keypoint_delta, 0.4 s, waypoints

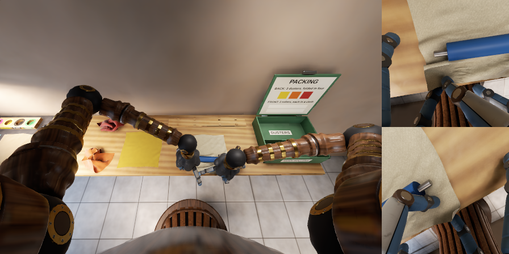R 180 857 268, -2 99 14, 15 14 -98, 35, tips 0 -27 176, 132 0 168, -1 28 176, -132 0 168. L -16 833 284, 0 100 0, 84 0 55, 0, tips 0 3 180, 115 0 177, 3 -12 182, -116 0 177. Base. Head 0 56. Camera 872, 0 83 56, 100 0 0

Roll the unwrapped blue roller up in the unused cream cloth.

R499497513503506486504497475t500498502i512500491m500499501r489500491 L500500500t500478487i500500500m497534476r500500500 B500500500
